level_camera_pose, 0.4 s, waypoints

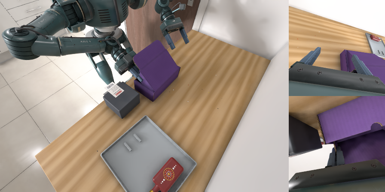R -15 446 400, 68 39 -62, 70 -8 71, 2. L 178 404 594, 45 58 -68, -76 -14 -63, 100. Base. Camera 545, -1 83 56, 100 1 0
R496612350568539438570492571002 L544601399545558432424486437100 B500500500

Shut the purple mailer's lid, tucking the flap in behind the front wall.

R496612350568540438570492571000 L545597386518569429415475454100
